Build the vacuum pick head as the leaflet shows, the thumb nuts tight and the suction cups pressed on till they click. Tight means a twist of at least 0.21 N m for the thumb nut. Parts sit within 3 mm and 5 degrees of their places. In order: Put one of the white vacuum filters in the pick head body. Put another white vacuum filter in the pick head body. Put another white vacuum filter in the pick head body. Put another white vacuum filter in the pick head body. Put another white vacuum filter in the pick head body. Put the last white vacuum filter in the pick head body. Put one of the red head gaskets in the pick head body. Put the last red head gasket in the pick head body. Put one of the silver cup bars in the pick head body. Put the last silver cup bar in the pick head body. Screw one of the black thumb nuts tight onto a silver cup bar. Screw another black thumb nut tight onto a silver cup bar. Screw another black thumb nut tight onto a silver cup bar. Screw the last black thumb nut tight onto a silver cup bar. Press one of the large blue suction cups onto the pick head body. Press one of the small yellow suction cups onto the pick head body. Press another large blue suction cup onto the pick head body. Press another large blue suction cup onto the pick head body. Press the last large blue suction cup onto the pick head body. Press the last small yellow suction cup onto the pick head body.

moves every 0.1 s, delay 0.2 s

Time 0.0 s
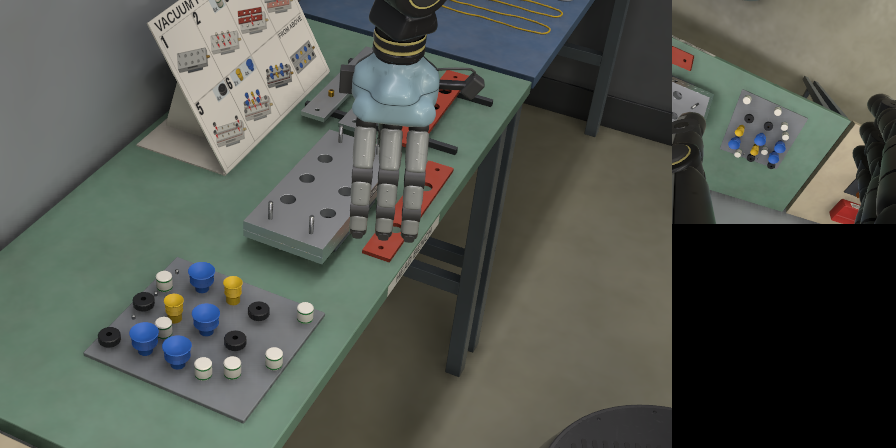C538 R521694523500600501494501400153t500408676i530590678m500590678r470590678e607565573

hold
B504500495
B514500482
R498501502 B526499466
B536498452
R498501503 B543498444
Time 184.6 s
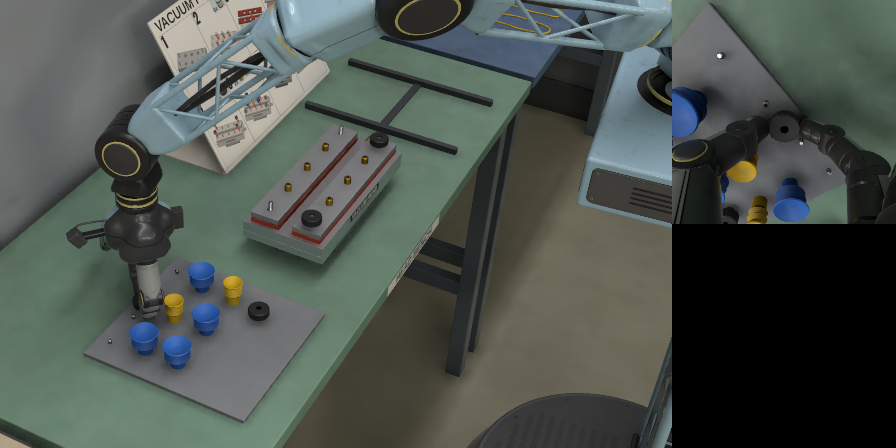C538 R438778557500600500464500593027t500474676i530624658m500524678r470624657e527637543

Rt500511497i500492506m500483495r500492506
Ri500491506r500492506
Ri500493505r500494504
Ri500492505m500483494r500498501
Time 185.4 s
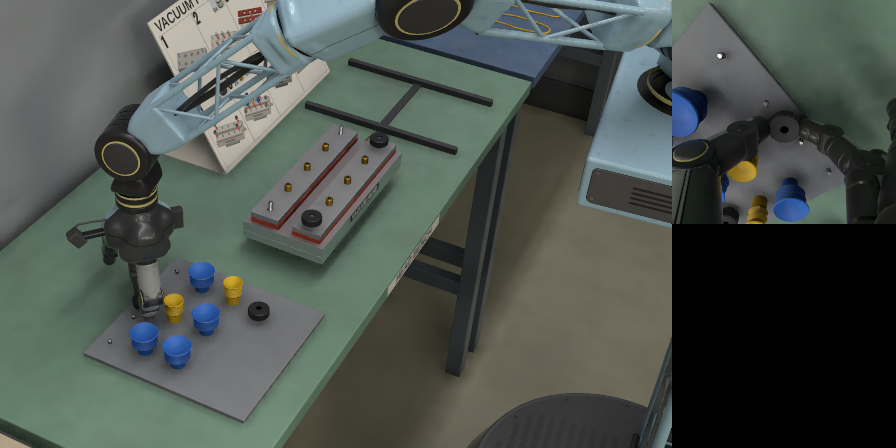C538 R438778557500600500464500593025t500475675i530604672m500523678r470604673e527637543

R503462503500491500500e510473501
R507459507500479500500i500497501r500505497
R514463512500469500500i500496502
R519472517500466500500i500495502
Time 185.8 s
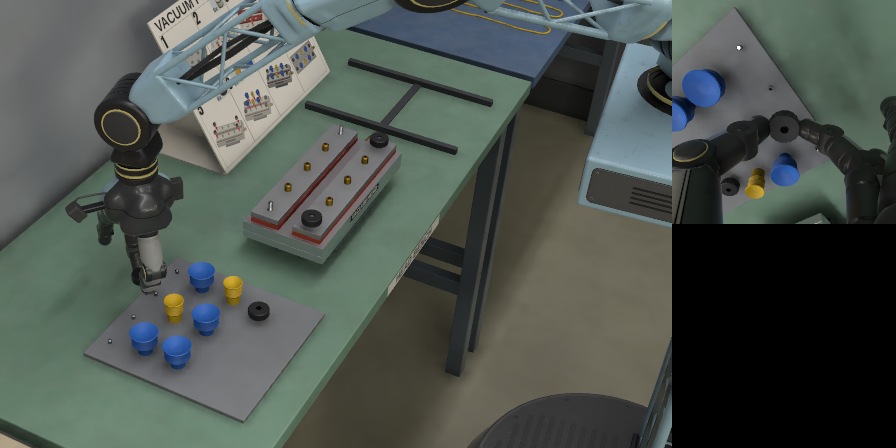C538 R438764558499600500454500589025t500475675i530600674m500523678r470603673e530628543

R522482519500465499500
R523490520500465499500
R523494520500465500500
R523497519500465500500
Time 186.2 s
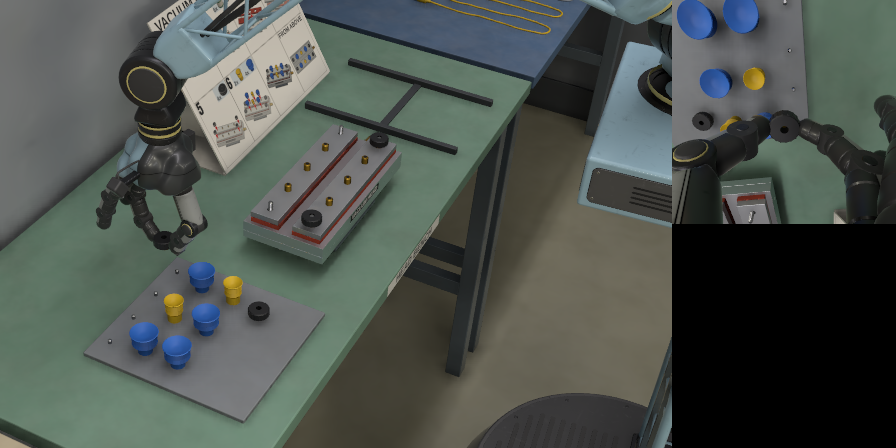C538 R447753565499600499415500553025t500475675i530595676m500523678r470608671e535611552

R522498518501466500500e506483522
R522499519501466499500e505485522
R522500519500465499500e505485525
R522500519500465500500
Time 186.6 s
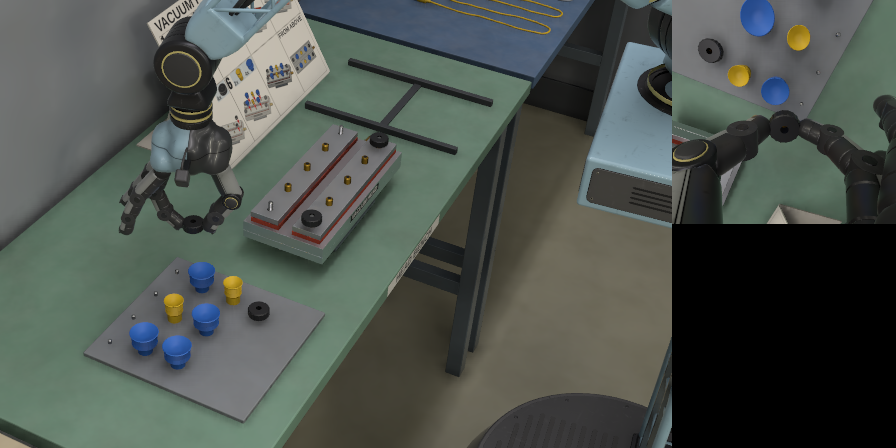C538 R457752573499600500400499503025t500475675i530595676m500523678r470608670e538602563

R522500519500466500500
R523499519500466500500
R524499521500465500500
R527500522500465499500
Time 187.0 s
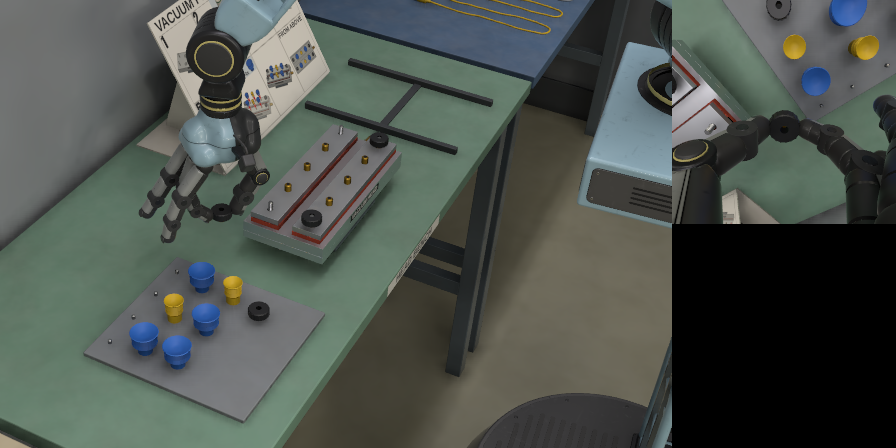C538 R467752581499600499413499451025t500475675i530595676m500523678r470608670e541595575

R527500523500467499500
R525500522500472500500
R522501519500478500500
R517504514500485500500
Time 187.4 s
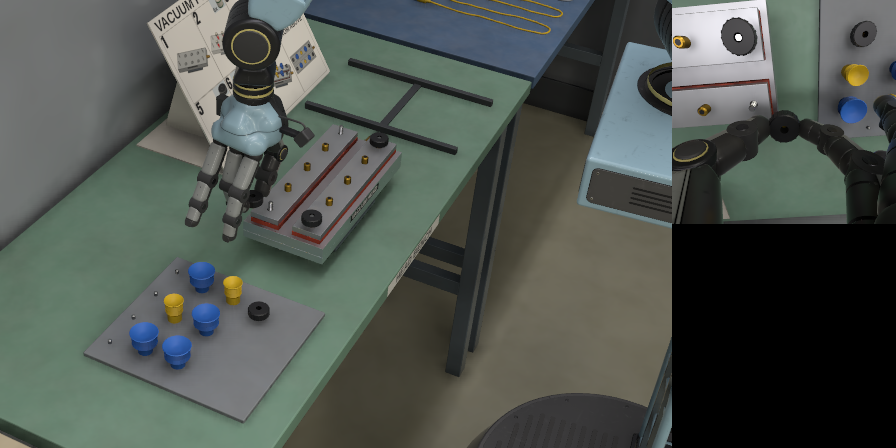C538 R478752591500600499449499414025t500475675i530595676m500523678r470608670e545589589

R510506508500491500500
R503504503500496499500
hold
hold
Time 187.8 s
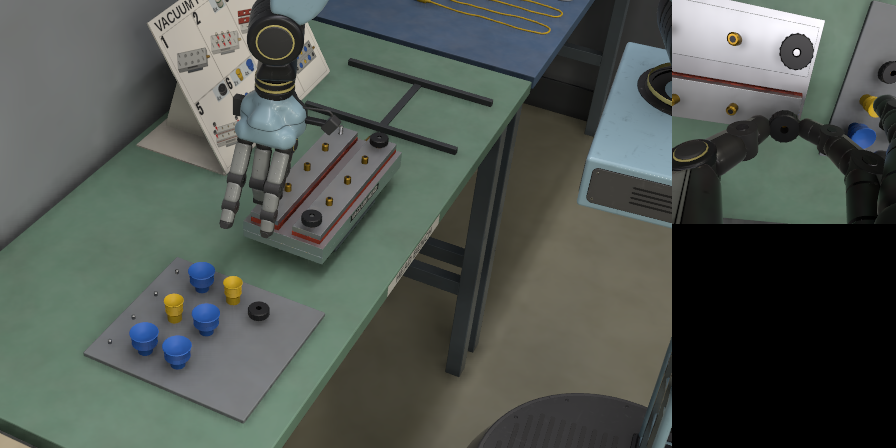C538 R484754596500600499468499405025t500475675i530595676m500523678r470608670e547587597

hold
R499500501
R498502502501500500500
R498504501
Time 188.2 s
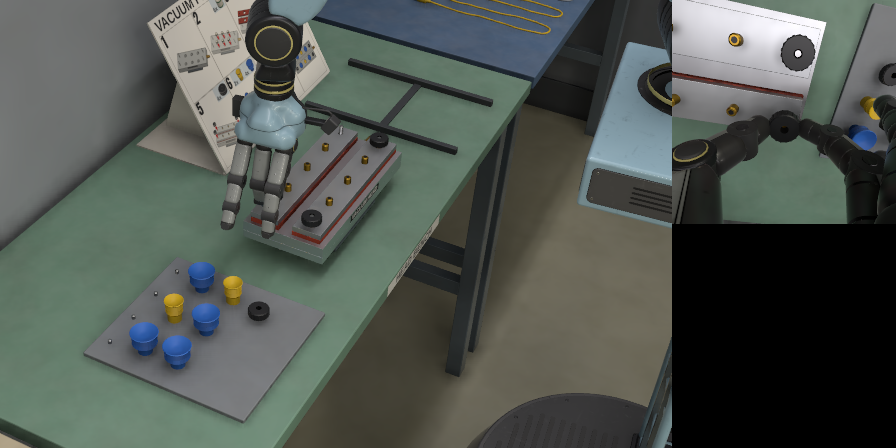C538 R484754596500600499468499405025t500475675i530595676m500523678r470608670e546587597

R499505500
R500505501
R500505501
R500506500
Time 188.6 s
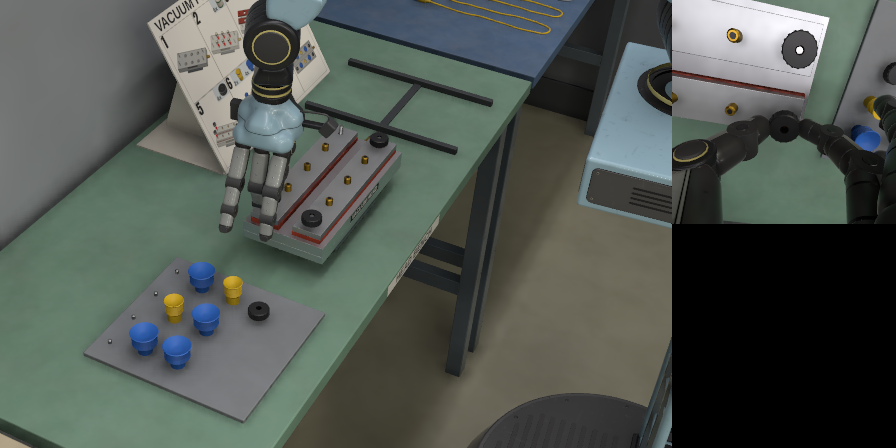C538 R483756597500600500468500405025t500475675i530595676m500523678r470608670e545589596

R501506500
R501504500500500501500
R500503501
R500503501
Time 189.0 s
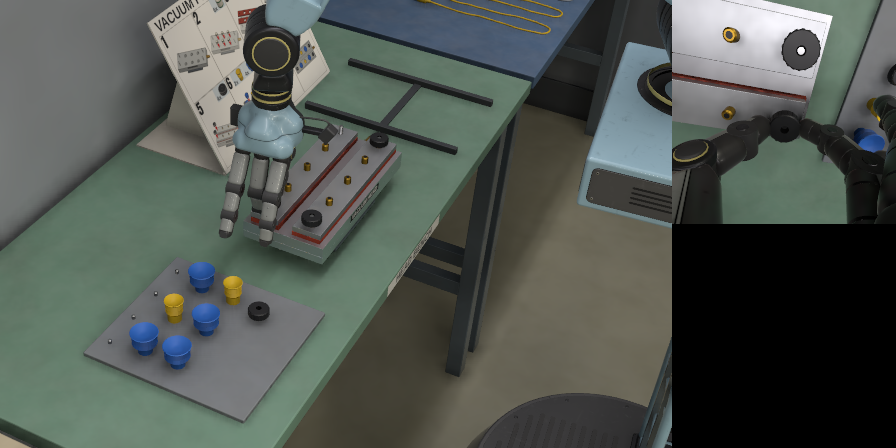C538 R483758596500600500468500405025t500475675i530595676m500523678r470608670e544590596

R500500500
hold
hold
hold
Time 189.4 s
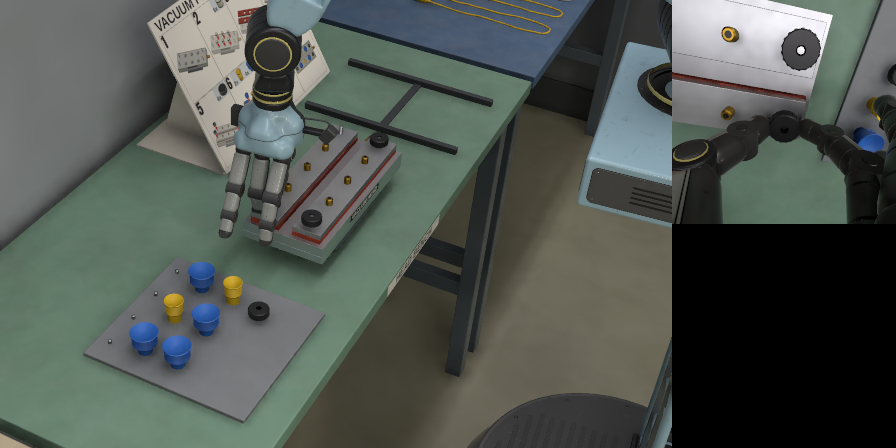C538 R483758596499600500468500405025t500475676i530595676m500523678r470608670e544590596

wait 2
R499500496t500508497m500486495
R500501491t500503499m500495498
R507501485t500501500m500501500
R514501480t500502500m500503501
R511501475t500504499m500504501
R500500474t500504499m500503501
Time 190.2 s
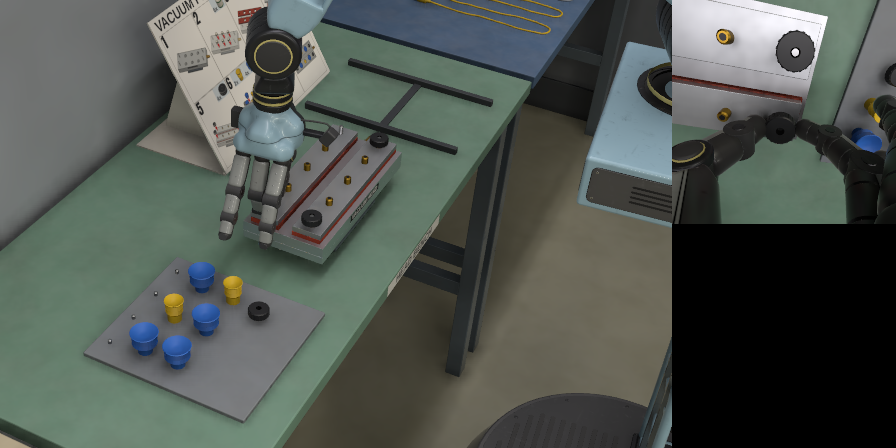C538 R484758595500600500468500405028t500469677i530595676m500521677r470608670e544590595

R489500479t500503498m500504500
R481500486t500499498i500509496m500506500r500505497
R475499496500499500500t500498499i500517491r500510492
R473500507t500495500i500517490r500510492
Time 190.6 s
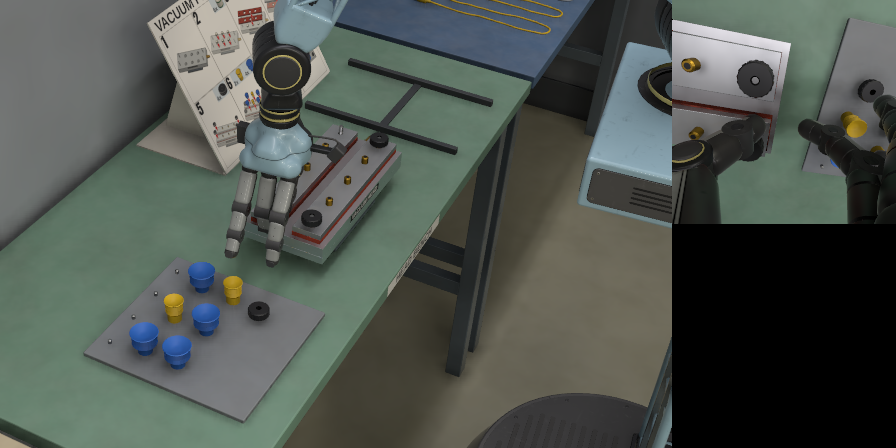C538 R486759584500600500467500405033t500470676i530595676m500525678r470608670e544590588

R480501517t500493501i500516489r500508494
R489501523i500514490
R501501524t500490502i500511492r500512490
R511501522t500489502i500506495r500509493
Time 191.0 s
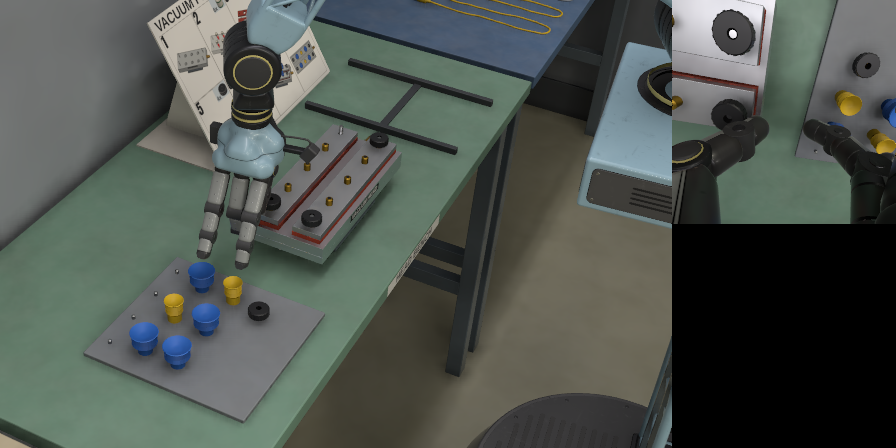C538 R475758587500600501468501405034t500473674i530616664m500530678r470615666e541594591

R520501514t500489503i500502498r500505495
R527500504i500502498r500502498
R525499493
R520500486t500500501r500501499
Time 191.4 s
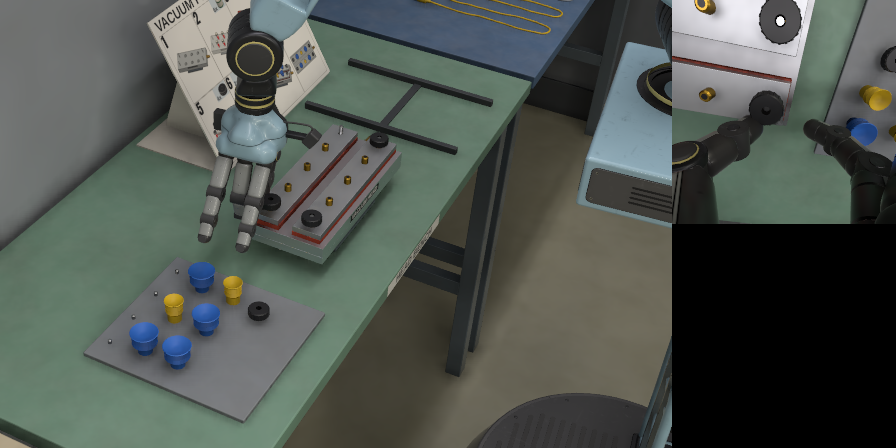C538 R479759594500600500468500405042t500465676i530622659m500530678r470623658e542592595

R510500481t500504499
R501500479t500505499
R490500481t500506499
R481500486t500507499i500503497e493507489
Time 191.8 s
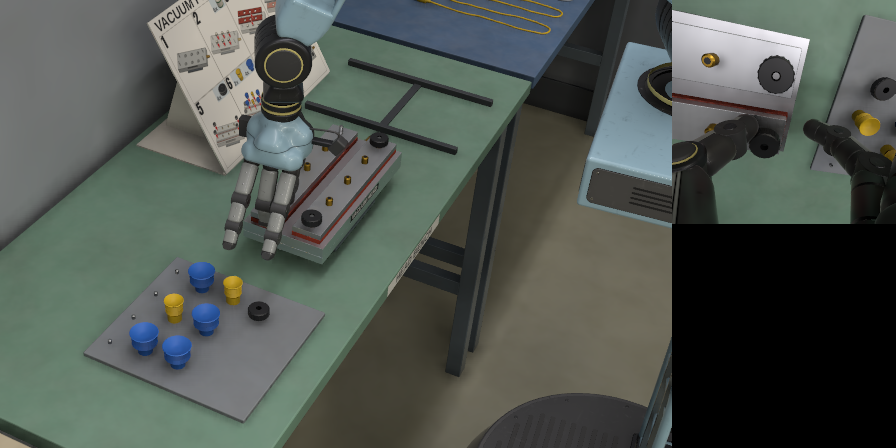C538 R487759589499600500468500405046t500461677i530622659m500530678r470624657e545589592

R474500496t500507499e492509495
R470499507
R479501518
R488501524t500497500
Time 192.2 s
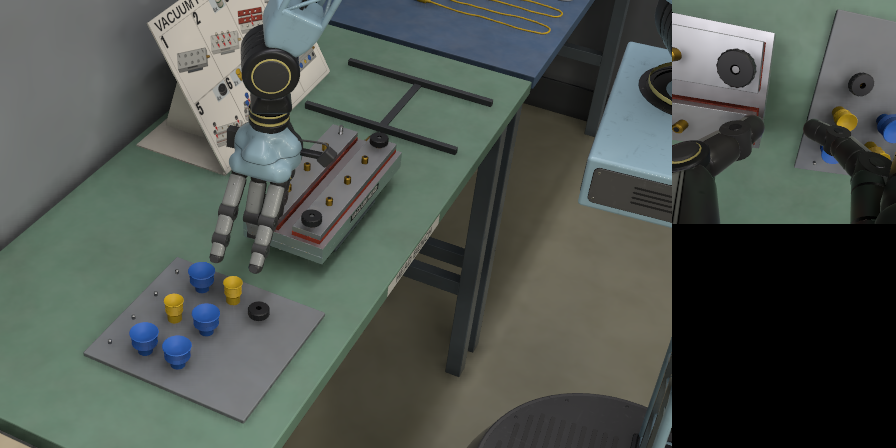C538 R481758582500600501467500406037t500470675i530622659m500530678r470624657e543591587

R500500524t500494501
R510501522t500492502
R520501516t500490502
R528501507t500489502
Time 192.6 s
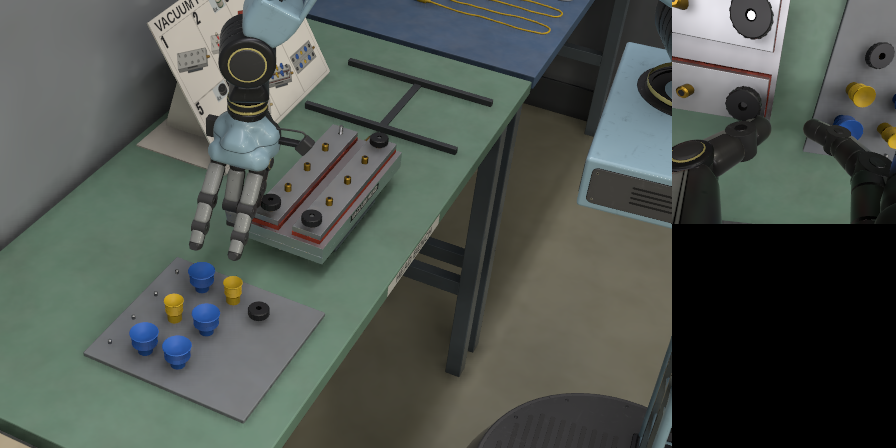C538 R475758590500600500468500405032t500475674i530622659m500530678r470624657e541594592

R530501494t500492502
R522500484
R511500479
R501500479t500502500
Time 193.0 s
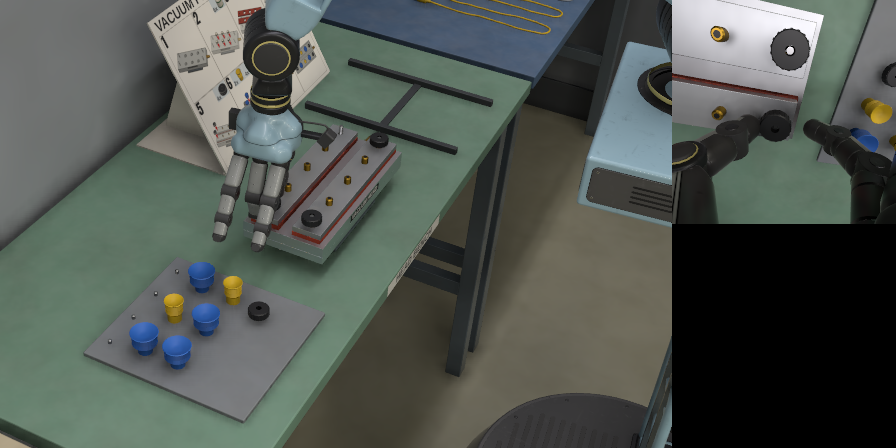C538 R484758593499600500469500405044t500463676i530622659m500530678r470624657e544590594

R490500482t500504499
R481500487t500506499
R474500496t500507499
R469500507t500507499
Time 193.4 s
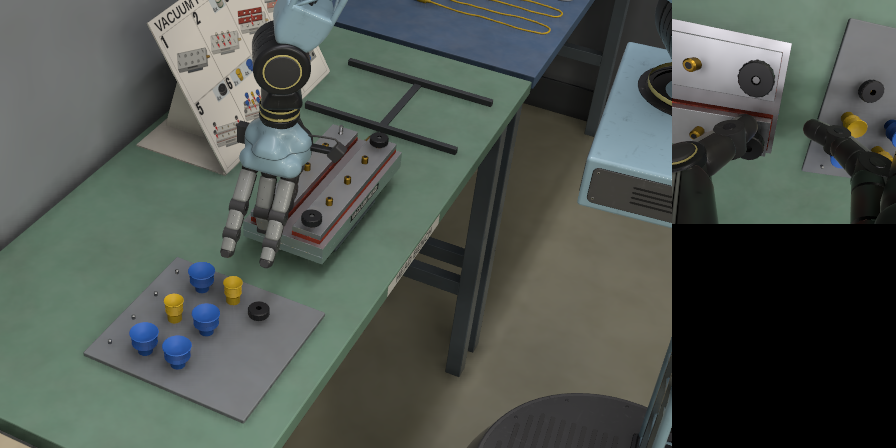C538 R486759584500600500468500405046t500461677i530622659m500530678r470624657e544590588

R474501519t500502499
R487501525t500498500
R501500524t500496501
R511500522t500494502e504496512
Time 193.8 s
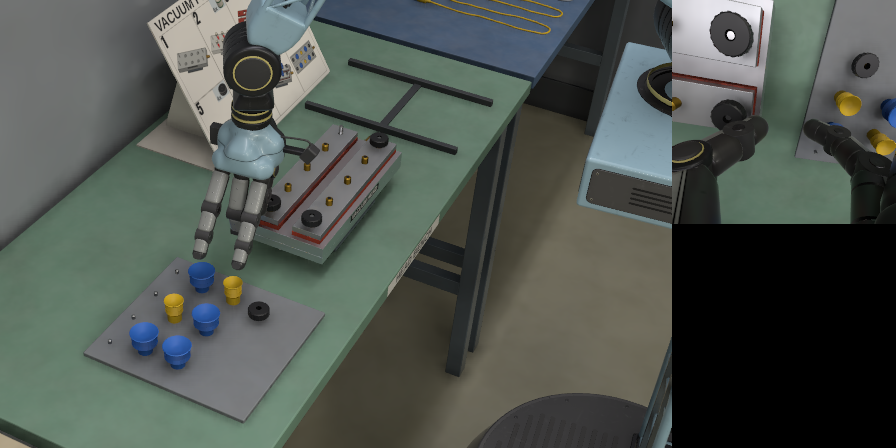C538 R476759585500600501467501405035t500472675i530622659m500530678r470624657e541593589

R520501515t500492502e507492506
R528501507t500490502
R530501494t500493501
R522501485
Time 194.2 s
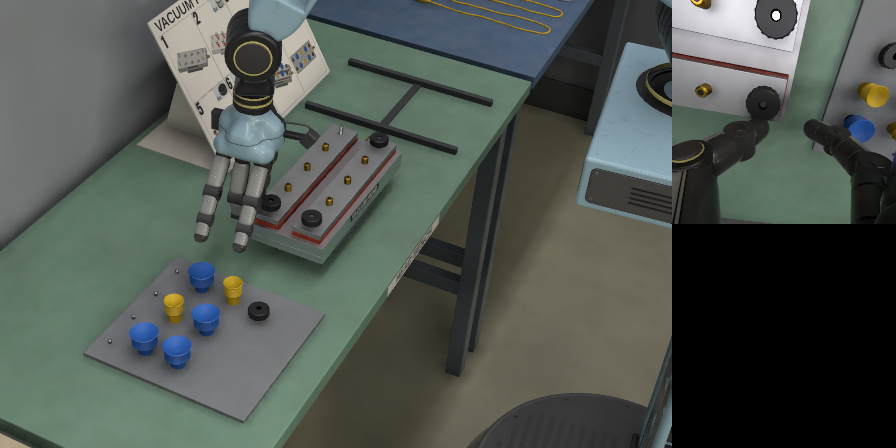C538 R477758594499600501469500405037t500470675i530622659m500530678r470624657e542592594

R511501480t500501500
R501500479t500503500
R490500482t500505500
R481500487
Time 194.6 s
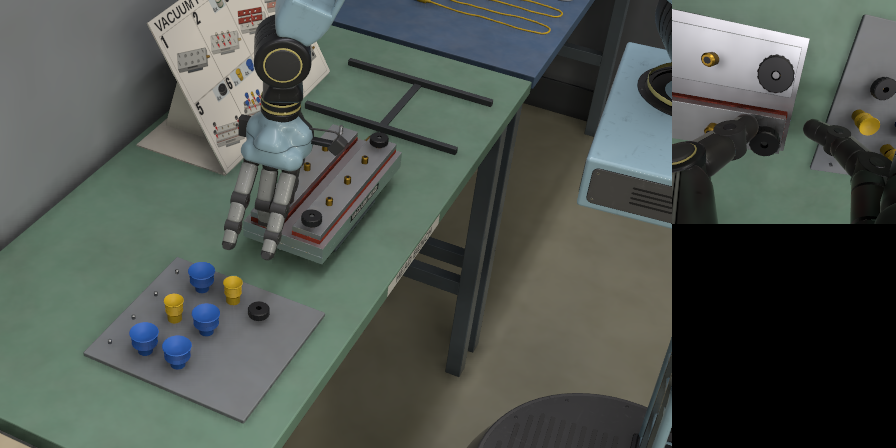C538 R487759587500600500468500405046t500461677i530622659m500530678r470624657e545589589

R475500497t500507499
R470499508t500506499
R478501519
R487501524
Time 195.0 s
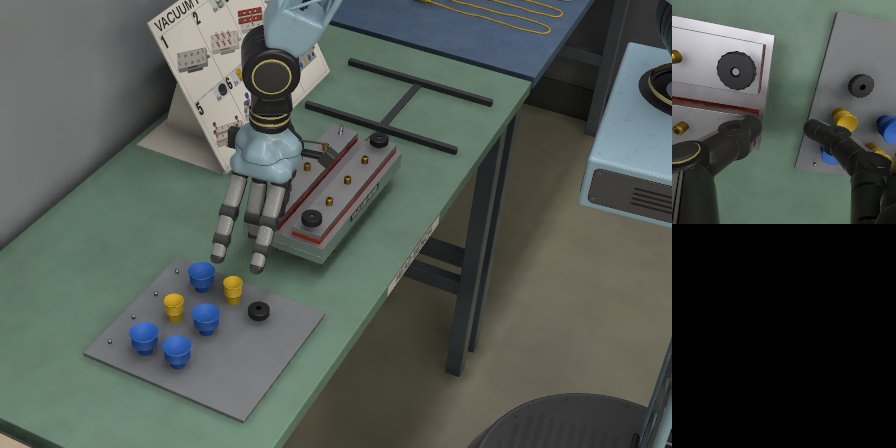C538 R481758582500600500467500406038t500469676i530622659m500530678r470624657e543591587

R497500527t500495501
R506501528t500494501
R520501521t500493502
R528500511t500495501
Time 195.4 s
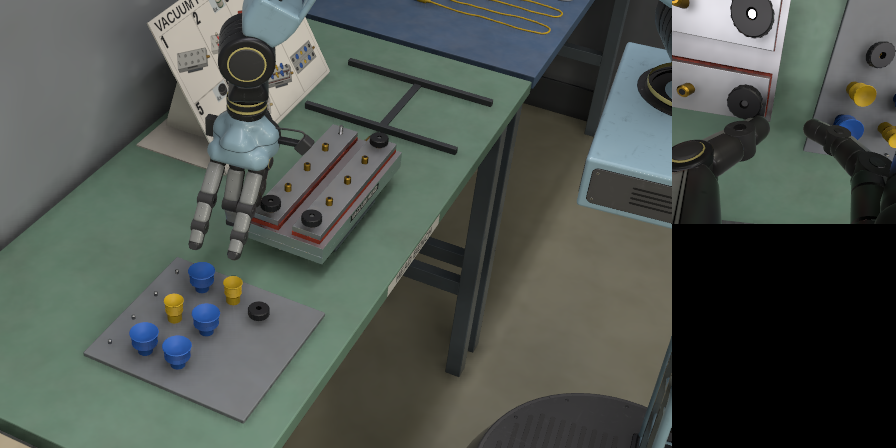C538 R474758591500600501468500405034t500473675i530622659m500530678r470624657e541594593

R520500503t500498500
hold
Rt500501500
hold
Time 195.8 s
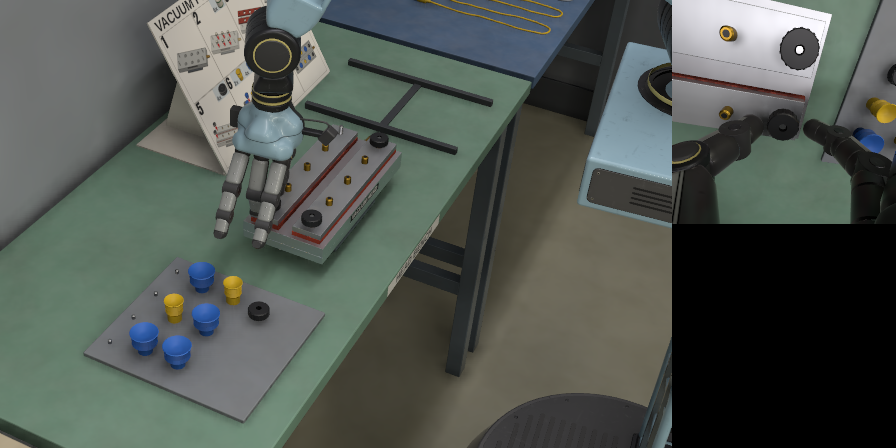C538 R484759596499600500468500405041t500467676i530622659m500530678r470624657e544590597

R501499500500497500500
R500499500500482500500
R499499501500466500500e500501514
R500500501500459500500
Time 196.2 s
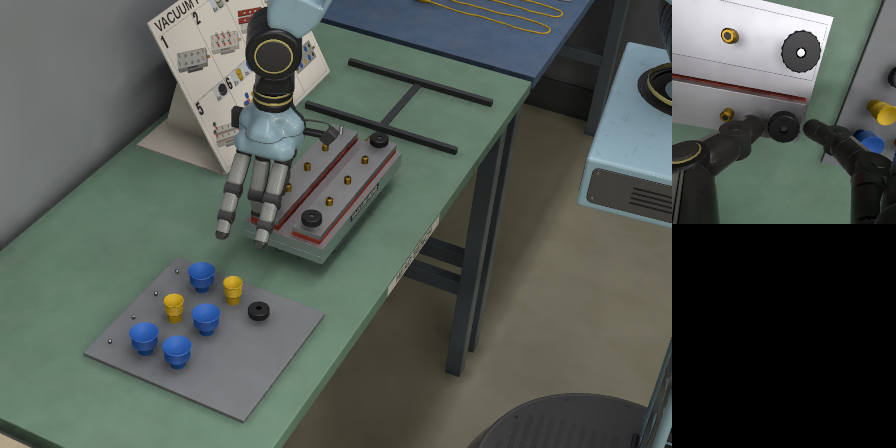C538 R484759596500600500470500405040t500467676i530622659m500530678r470624657e544590597

R501500500500458500500
R500500500500459500500
R500500501500459500500
R501501500500459500500
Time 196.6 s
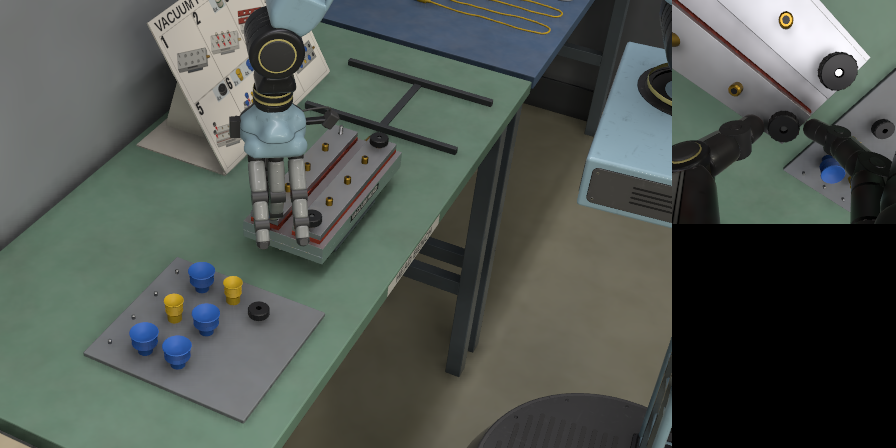C538 R483759596500600500527501404040t500467676i530622659m500530678r470624657e544591604

R501501500499461500500
R500500500499476500500
hold
R500500499500500500500
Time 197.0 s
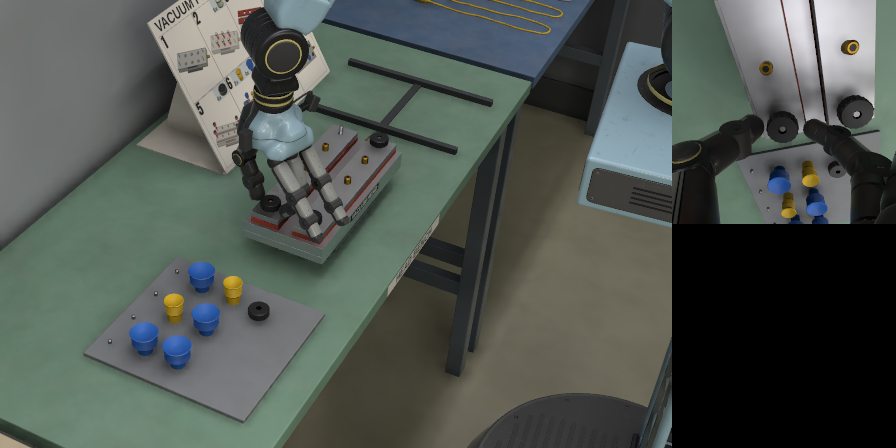C538 R484759596500600500578500438040t500467676i530622659m500530678r470624657e544593615

hold
Rt500502500i500503498m500499500
Rt500506500m500495500
Rt500509500m500492500
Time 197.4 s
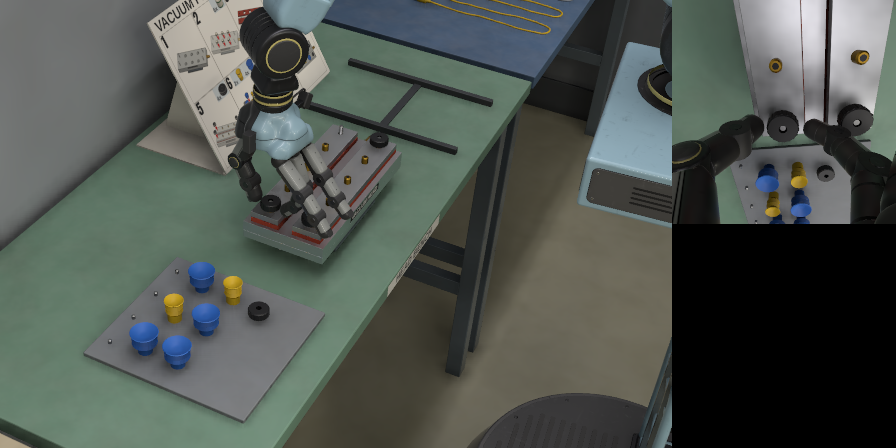C538 R483759596500600500582500443040t500467676i530622659m500530678r470624657e544593616

Rt500511500m500490500
Rt500502500m500490500
Rt500506497i500498502m500492497r500498502
Rt500514494i500494505m500479491r500494505
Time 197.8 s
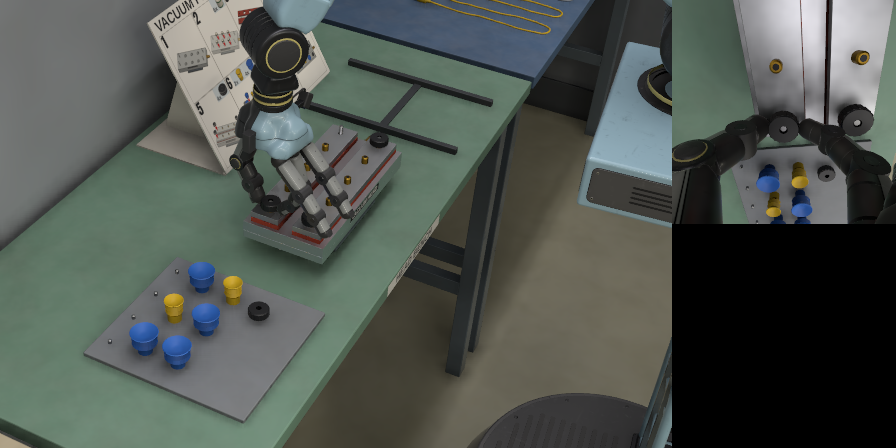C538 R483759596500600500582500443027t500474676i530624657m500524678r470624657e545593616

Rt500524490i500493506m500468484r500493506
Ri500492506m500468484r500492506
Rt500525490i500492506m500466484r500492506
Ri500492506m500467484r500492506
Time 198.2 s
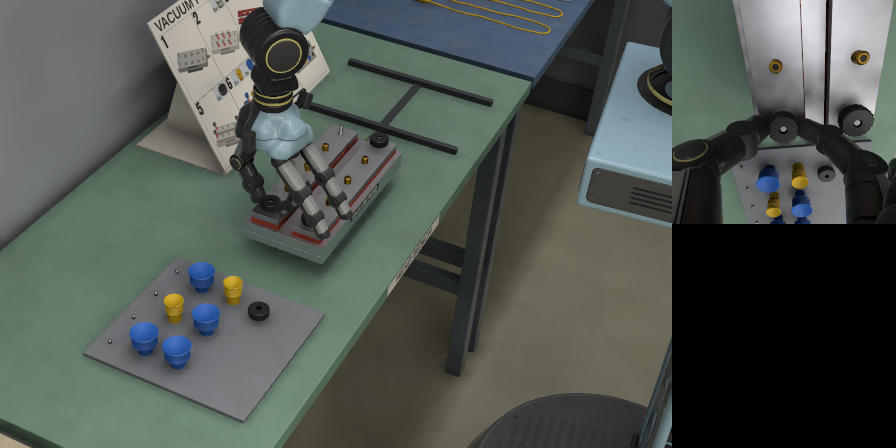C538 R483759596500600500582500443025t500474676i530620661m500522678r470620661e544593616

Ri500492505r500492505
Ri500492505r500492505
Ri500492505r500492505
Ri500492505r500492505
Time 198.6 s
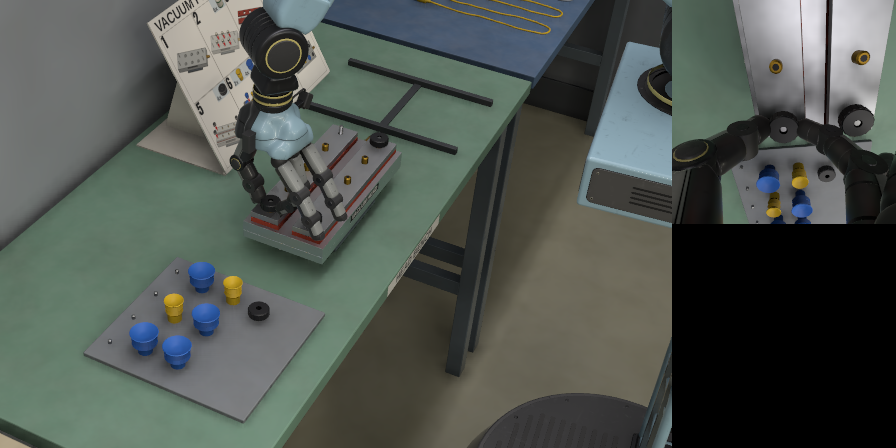C538 R483759596500600500582500443024t500475676i530610668m500522677r470610668e544593616

Ri500509494r500509495
Ri500513491r500513491
Ri500513491r500513491
Ri500513490
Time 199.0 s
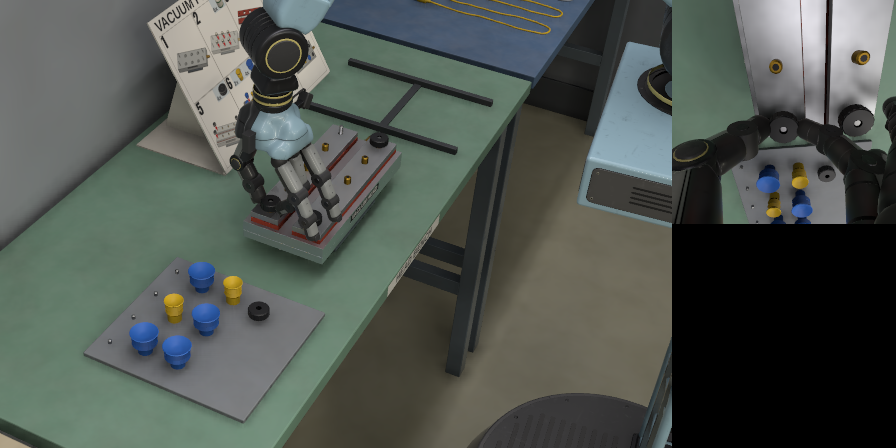C538 R483759596500600500582500443024t500475676i530604672m500522677r470605672e544593616

Ri500510492
Ri500508494r500505496
Ri500505496
Rr500505496
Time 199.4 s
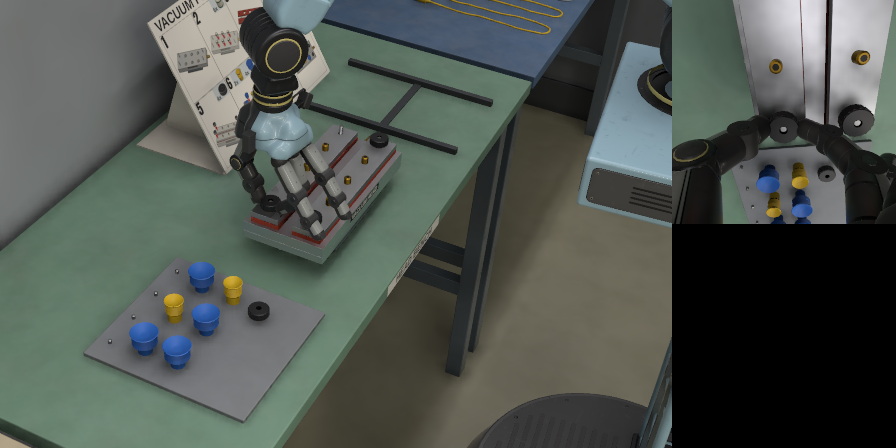C538 R483759596500600500582500443024t500475676i530621660m500522677r470613667e544593616

hold
hold
R501499500500515500500
R500499500500531500500e499495479
R500499500500543500500
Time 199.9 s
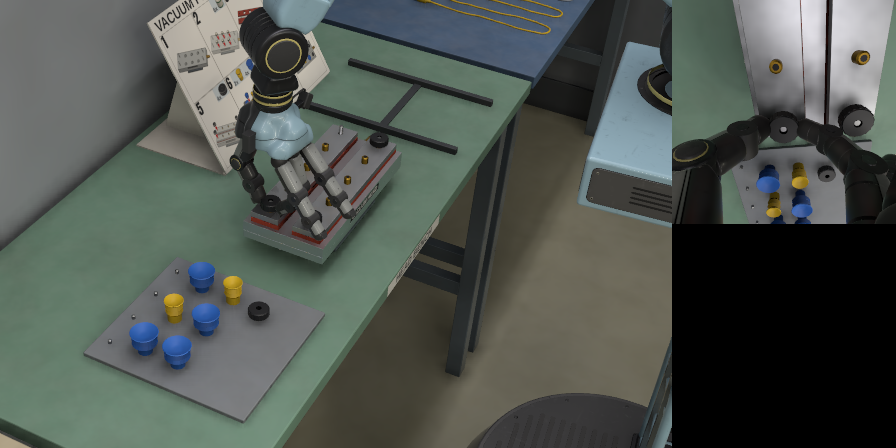C538 R483759596500600500580500441024t500475676i530626655m500522677r470615665e544593616

R500499500501551500500
R500499500501554500500
R500499500500555500500
R499499500500555500500
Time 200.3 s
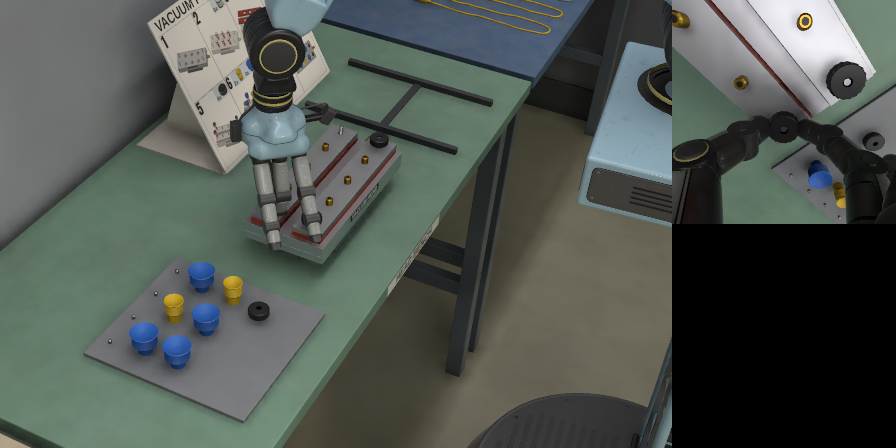C538 R483759596500600500514500401024t500475676i530626655m500522677r470616665e544591603

R499499501500554500500
R499499501500554500500
R499499501501554500500e500501468
R499499501501554500500
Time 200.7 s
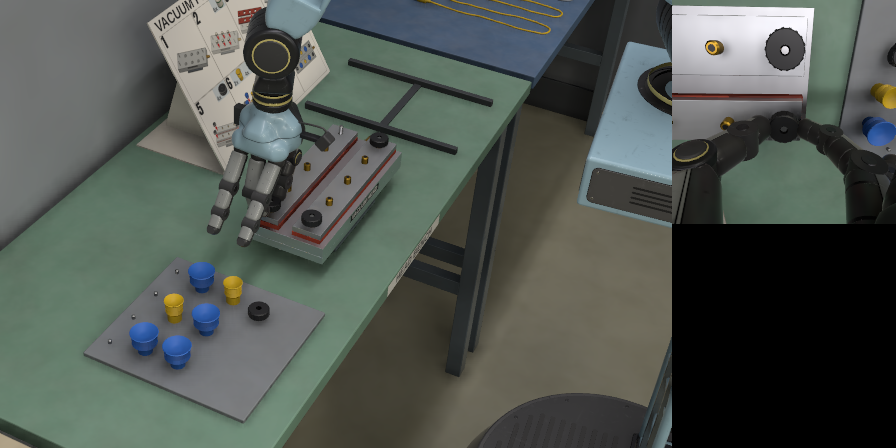C538 R483759596500600500443500418024t500475676i530626655m500522677r470616665e543591595

R499499501500554500500
R499499502500554500500
R499499502500554500500e500505467
R499499502501554500500
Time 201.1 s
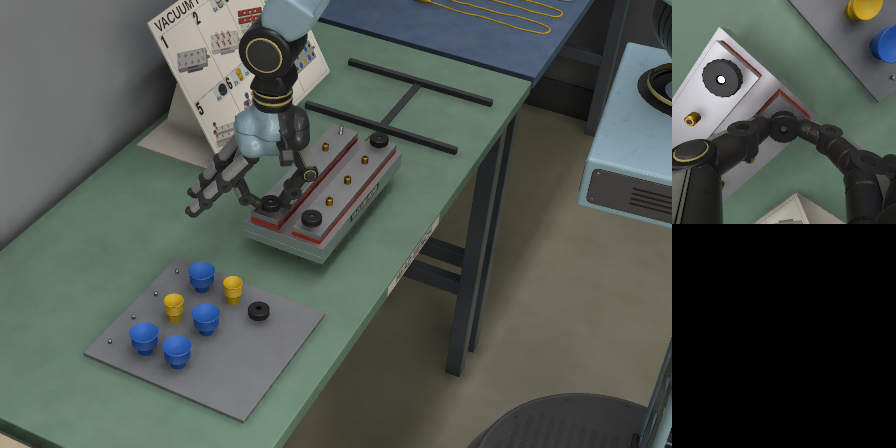C538 R483759596500600500401500487024t500475676i530626655m500522677r470616665e543591582

R499499502501554500500
R499499502500553500500
R499499502500552500500
R499499502500551500500
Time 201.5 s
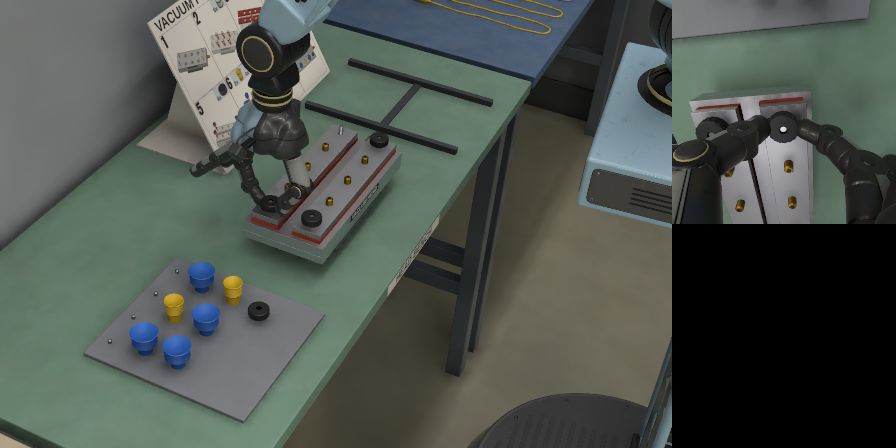C538 R483759596500600500424500565024t500475676i530626655m500522677r470616665e543594569

R499499502501550500500
R499499503501549500500e501512470
R499499502500548500500
R499499502500547500500
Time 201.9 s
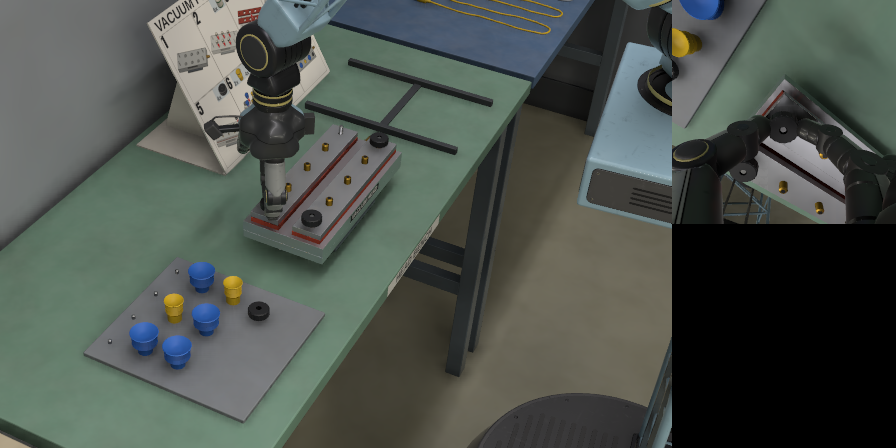C538 R484759596500600500492500600024t500475676i530626655m500522677r470616665e543598557

R500499502500546500500e501513475
R500498502500542500500
R499498502501525500500
R499499503501508500500
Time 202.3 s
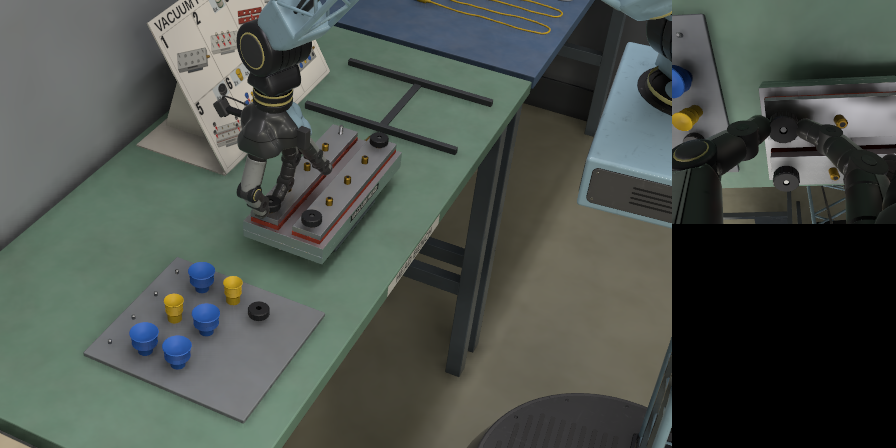C538 R484759596500600500560500580024t500475676i530626655m500522677r470616665e543604546

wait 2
R499498502t500513496m500482494
R499497502t500499500m500499500r500501500
Rm500500499
Rm500500499
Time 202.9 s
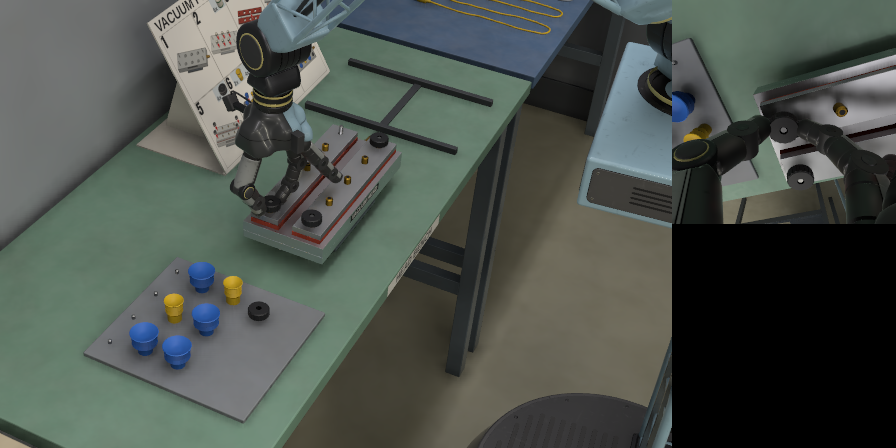C538 R484759596500600500571500570024t500475676i530626655m500523678r470616665e543606542

Rt500500499m500500499r500499501
R501500501t500499500r500497502
Rt500495500m500504500r500499501
Rt500493500i500499501m500506500r500505496
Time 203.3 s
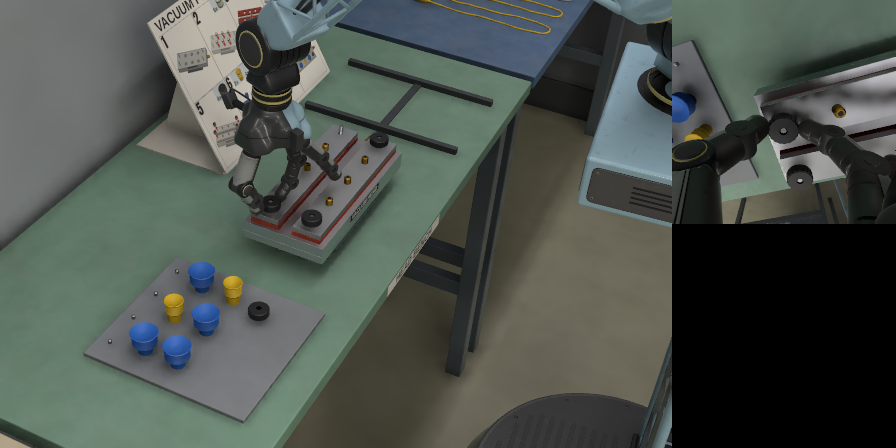C538 R483759597500600501571500571029t500473676i530626655m500525678r470616664e543606542

Rr500509493
Rt500502500i500498501m500499501r500509492
R502500499t500508500i500499501m500494501
R503500498t500512500m500490500
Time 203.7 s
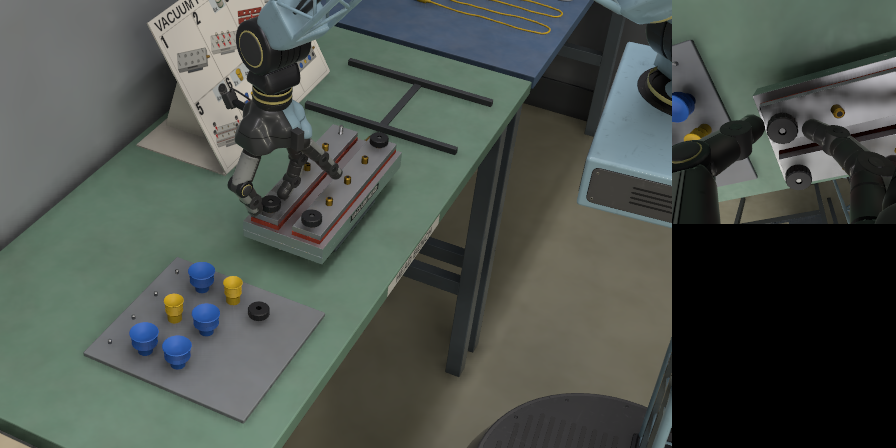C538 R483759597500600501570500571039t500467676i530626656m500530678r470619662e543606543

R502500499t500511500m500489500
Rt500504498i500498501m500494497r500502498
Rt500511495i500496504m500482492r500499500
Rt500520491i500493506m500470485r500496503
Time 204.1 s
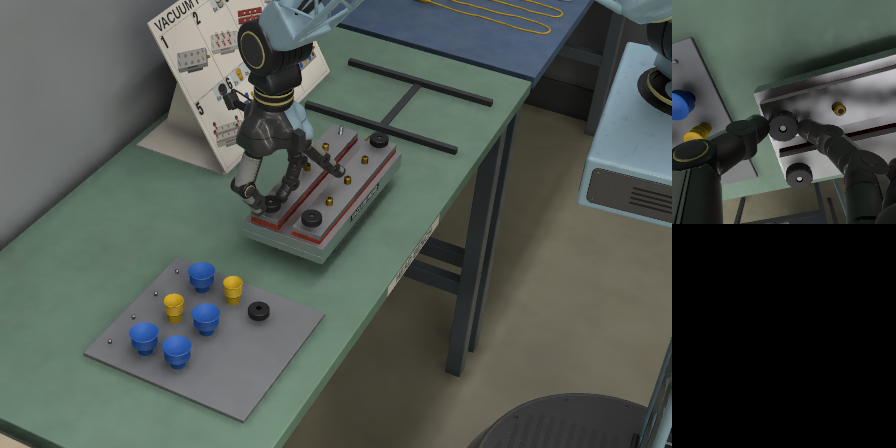C538 R484759596500600501570500571027t500473677i530625657m500523679r470621660e543605542

Rt500523490i500492506m500468485r500494505
Rt500525490i500492506m500467484r500495504
Rt500524490i500507494r500505496
Ri500511491r500505496
